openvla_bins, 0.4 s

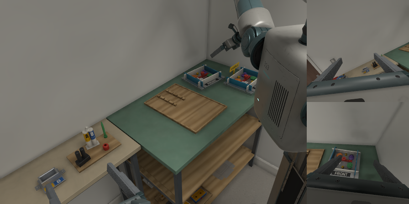R 443 -333 1574, -34 26 90, 81 -40 42, 128. L -156 173 524, -61 -36 71, 79 -15 60, 128. Base. Camera 901, -9 -80 -59

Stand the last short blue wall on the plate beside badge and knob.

done
